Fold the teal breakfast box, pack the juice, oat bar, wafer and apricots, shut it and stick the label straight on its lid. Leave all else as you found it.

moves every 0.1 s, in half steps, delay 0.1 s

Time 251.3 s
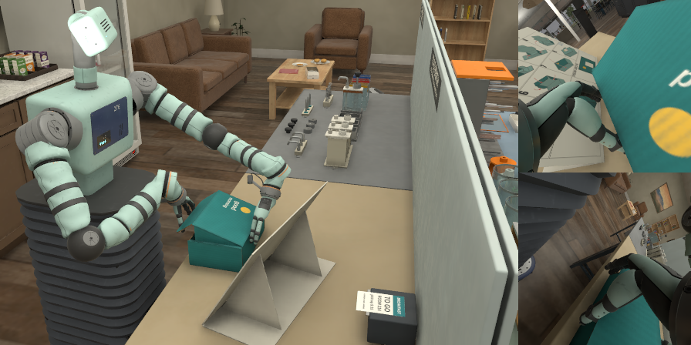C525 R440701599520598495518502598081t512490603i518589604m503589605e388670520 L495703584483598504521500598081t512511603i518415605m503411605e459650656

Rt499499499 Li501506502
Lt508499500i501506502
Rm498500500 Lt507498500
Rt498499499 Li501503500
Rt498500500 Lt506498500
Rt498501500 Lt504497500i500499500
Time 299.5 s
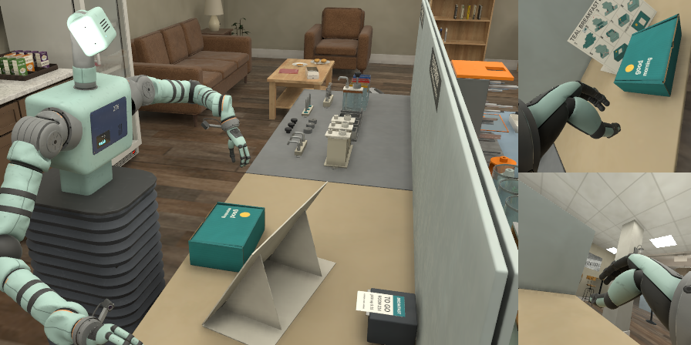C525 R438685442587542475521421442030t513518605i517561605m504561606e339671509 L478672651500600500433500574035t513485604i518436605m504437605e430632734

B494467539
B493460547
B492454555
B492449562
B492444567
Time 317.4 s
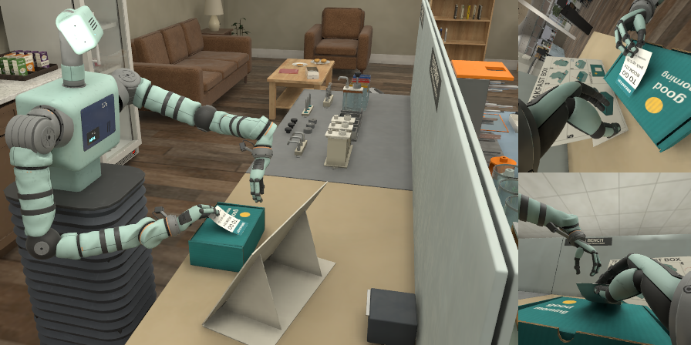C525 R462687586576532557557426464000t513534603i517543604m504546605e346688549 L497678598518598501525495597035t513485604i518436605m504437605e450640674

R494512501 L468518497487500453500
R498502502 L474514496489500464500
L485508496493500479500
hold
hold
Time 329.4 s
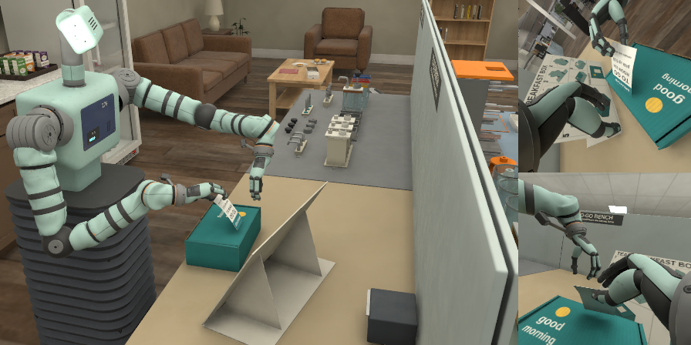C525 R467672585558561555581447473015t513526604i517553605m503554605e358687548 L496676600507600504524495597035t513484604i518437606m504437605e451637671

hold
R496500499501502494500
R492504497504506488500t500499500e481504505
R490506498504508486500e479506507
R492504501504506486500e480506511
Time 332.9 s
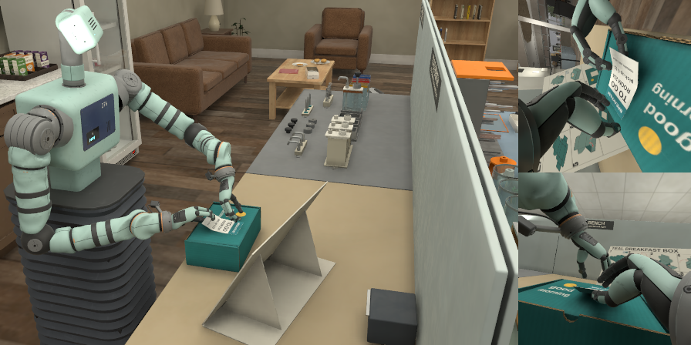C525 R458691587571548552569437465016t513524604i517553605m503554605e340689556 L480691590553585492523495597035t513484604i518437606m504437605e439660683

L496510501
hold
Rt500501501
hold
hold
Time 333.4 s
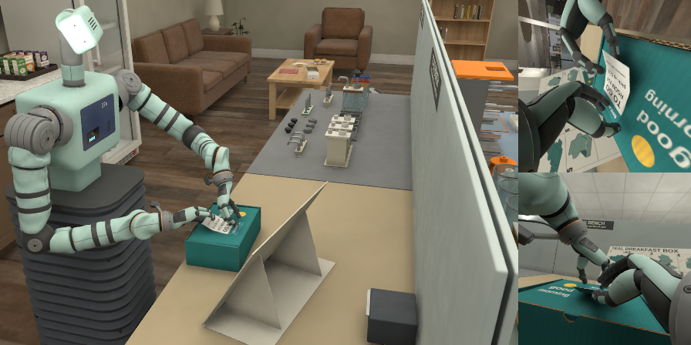C525 R458691587571548552569437465016t512524604i517553605m503554605e340689556 L479694590552585492523495597035t513484604i518437605m504437605e437661683

hold
L498500500
Rt500500499 L498504500
L500506502
L500506502
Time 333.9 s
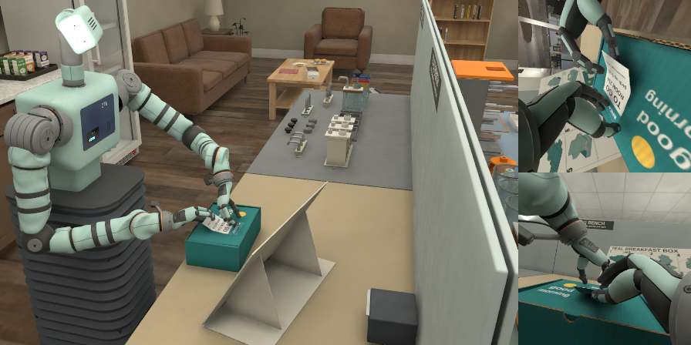C525 R458691587571548552569437465015t513525605i517553605m503554605e340689556 L479694589553585492523496597035t513484604i517437605m504437605e437661683

hold
hold
hold
hold
L500504502i502498500
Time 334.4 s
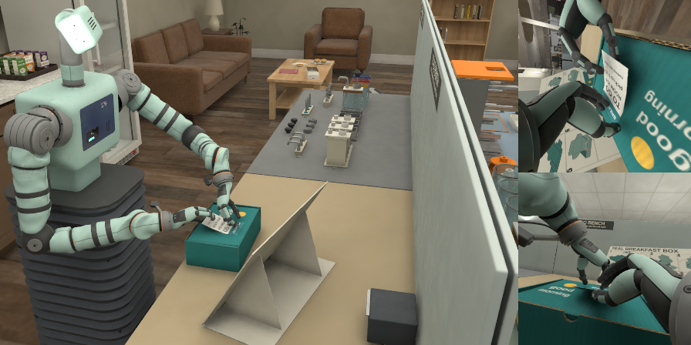C525 R458691587571548552569437465015t513525604i517553605m503554605e340689556 L479694589552585491523496597035t513484604i517438605m504437605e437661683

hold
hold
hold
Li502498501
hold
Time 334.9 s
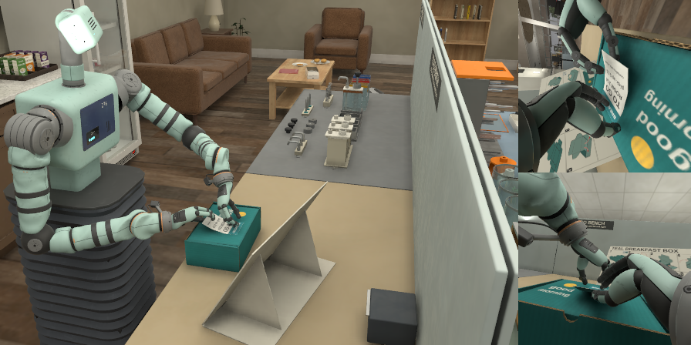C525 R458691587571548552569437465015t513525604i517553605m503554605e340689556 L479694589552585491523496597035t513484604i517437605m504437605e437661683

hold
hold
Li502498501
R496498499
R492498501
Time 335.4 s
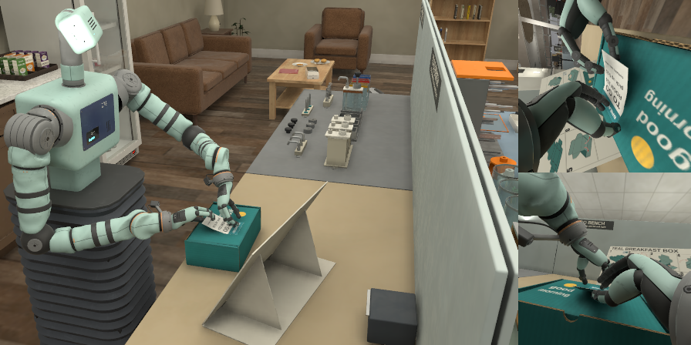C525 R458691587571548552569437465015t513525604i517553605m503554605e340689556 L479694590553585491523496597035t513484604i517437605m504437605e437661683

R488496502
R485494504 L500504502
R485494504t501499501
R485496504t503498501 L502504502502500498500
R485496504
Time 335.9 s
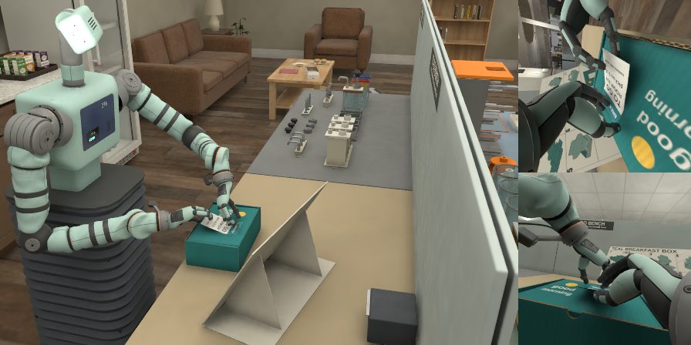C525 R456690587571548552569437465014t510527604i517553605m503554605e338689557 L479694589552585491523496597035t513484604i519437605m504437605e437661683

R488496502t501499500
R488498502 L500504500502500500500
R490498502
R493496503 L500506500i500497500
R496496501
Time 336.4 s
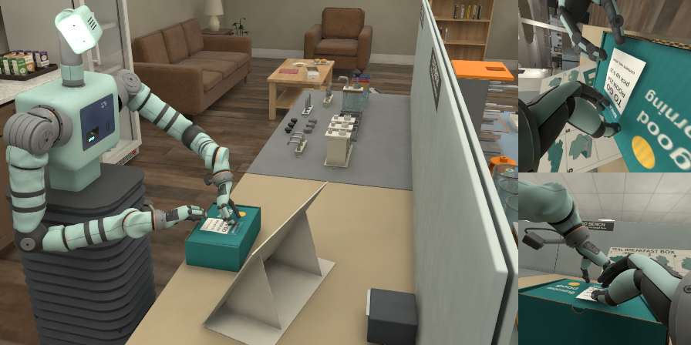C525 R452690588571548552569437465016t513525605i517553605m503554605e334689557 L479694589552585491523496597035t513484604i518437606m504437605e437661683

R498498500 L502504502
L502504502
hold
hold
R485482494t500499500i500502500m500501500
R472468485t500498500i500503500m500502500 L498504502
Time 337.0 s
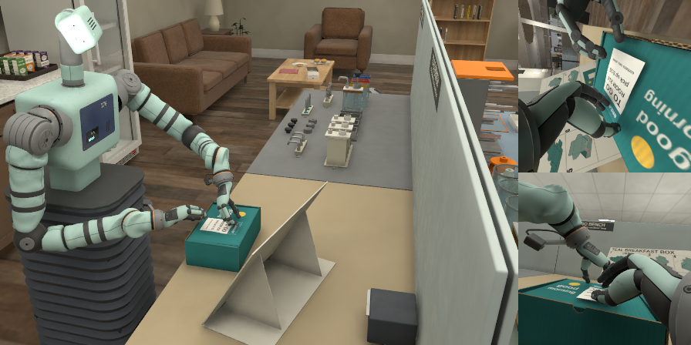C525 R452690588571548552569437465016t513525605i517553605m503554605e334689557 L479694590552585491523496597035t513484604i518437605m504437605e437661683

R473470476t500497500i500504500m500504500 L481498505
R481478469t500498500i500502500m500502500 L464492511i501498501
R483478467t500495500i500505500m500505500 L464502509
R485478467t500498500i500502500m500502500 L475514506502500500500i500502500
R485478467500500498500t500494500i500506500m500506500 L487512504
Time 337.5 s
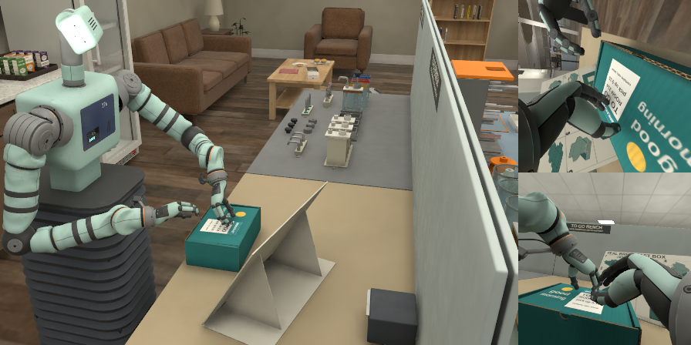C525 R446684581570549552569437465023t513521605i517557605m503557605e328687550 L473694591553585491523496597036t513484604i518435606m504437605e435663685

R485480467t500498500i500501500m500501500 L491508503
R487480466t500494500i500506500m500506500 L479500507i502502500
R487480466t500498500i500501500m500501500 L466492511
R485480467t500494500i500506500m500506500 L468500509i502501500
R485478467t500499500i500501500m500501500 L479512505
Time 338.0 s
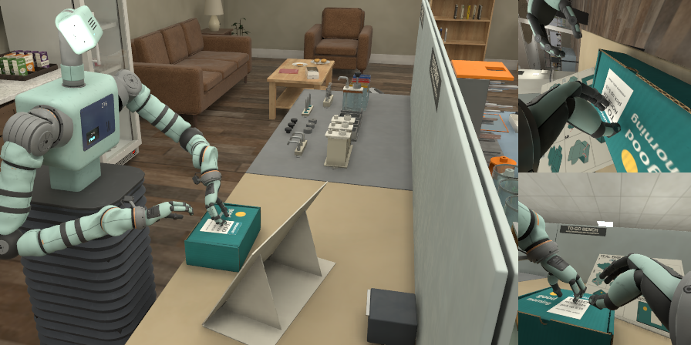C525 R442679572571548552569437465035t513515605i517563605m503563605e325683541 L468694592552585492523495597035t513484604i517437605m504437605e434665687

R485478467t500494500i500506500m500506500 L489512504i500499500
R485480467t500498500i500501500m500501500 L491508505
R487480466t500493500i500506500m500506500 L481498507
R487478468t500498500i500501500m500501500 L468490509i503498501
R485480469t500494500i500507500m500507500 L470498508
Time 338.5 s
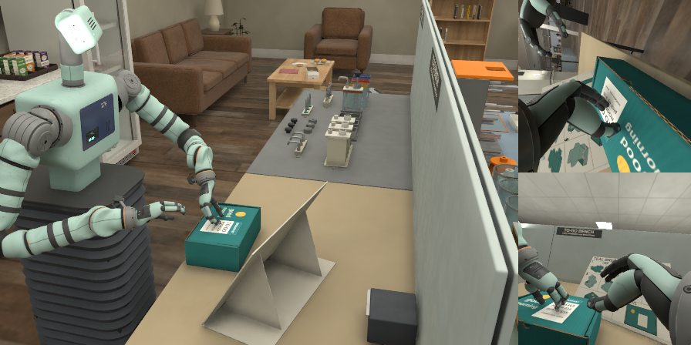C525 R438673562571548552569437465045t512510605i517568606m503568605e321678531 L464694594553585492523496597035t513484604i516438605m504437605e432666689

R486482474t500494500i500507500m500507500 L479512505
R492488485 L489512504i500500499
L495506503i501499500
R500498500 L497486504
L497462508t500503500i502497501m500498500
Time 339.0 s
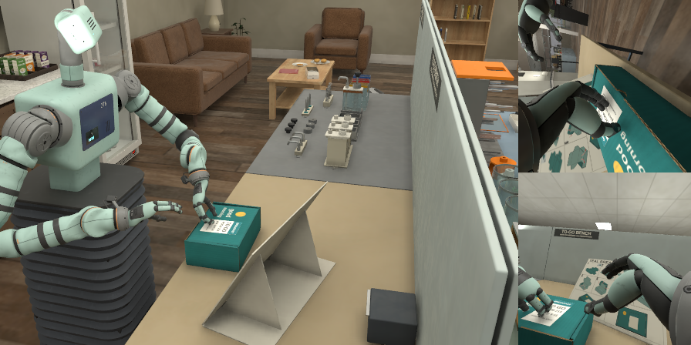C525 R435670556571548552569437465060t512503605i518576606m503576605e318673526 L460695594553585491523496597035t513484604i516437605m504437605e430668690

L498444524
L499440542t500503500i500498500m500498500
L502442553t500504500i500497500m500497500e512474542
L505444556t500502500i500498500e509472546
L505448556t500505500i500495500m500495500e511468548
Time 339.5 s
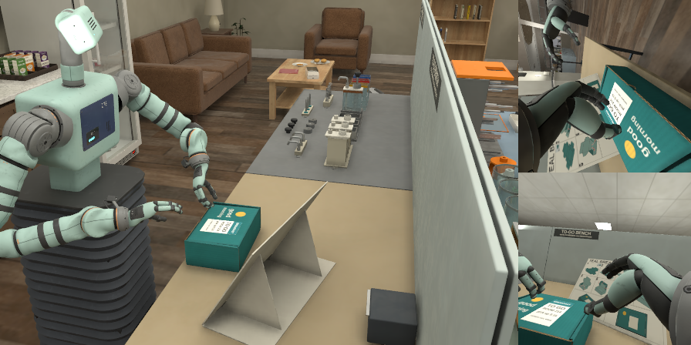C525 R435670556571548552569436465061t512503605i518576606m503577605e318673526 L460682602553585492523495597041t513488604i518434606m504434605e434662697

L505448556t500502500i500498500m500498500e509464548
L504450551t500505500i500495500m500495500
L503456545
L502474527
L500490510
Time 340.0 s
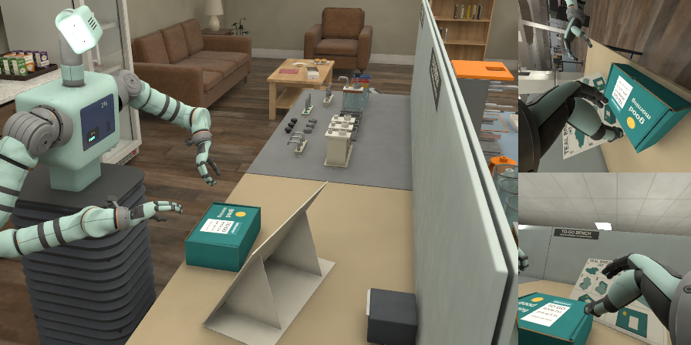C525 R436670556571548552569436465061t512503605i518576606m503577605e318673526 L461669616553585492523495597052t512493604i518428606m504428605e436653710

hold
hold
hold
hold
hold
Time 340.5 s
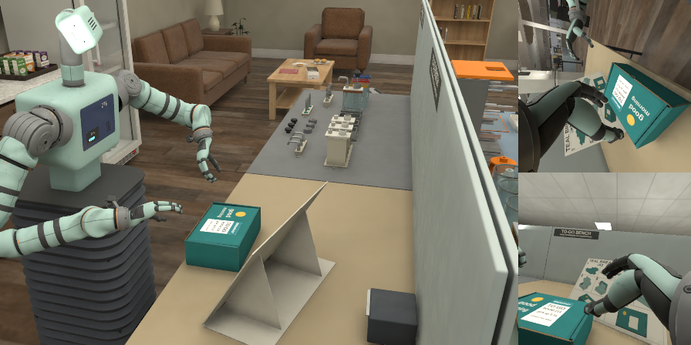C525 R436670556571548552569437465061t512503605i518576606m503577605e318673526 L462668618552585492523495597054t512494604i518427606m504427605e436652711

hold
hold
hold
hold
hold
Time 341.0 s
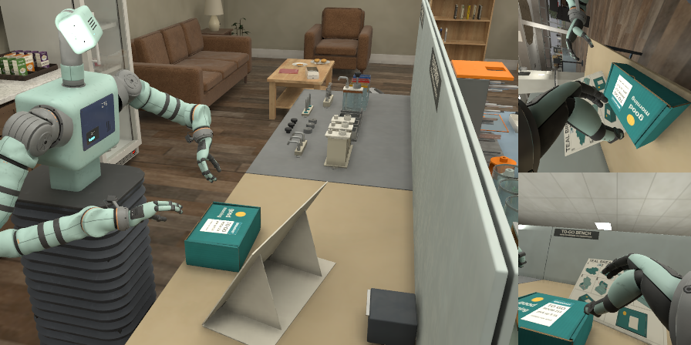C525 R436670556571548552569436465061t512503605i518576606m503577605e318673526 L462668618552585492523495597054t512494604i518427606m504427605e436652711

done
